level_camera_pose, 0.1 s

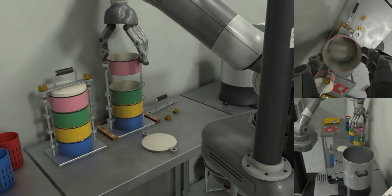R -94 282 1095, 1 100 -1, 93 -1 -37, 112, tips 0 -71 176, 30 60 178, 0 64 178, -30 95 176. Camera 559, -2 38 93, 100 4 0
R476570524501600499593499463112t500500500i500500500m500500500r500500500

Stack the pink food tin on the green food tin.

R476571524501600499593499463097t500522501i500487500m500480500r500501500
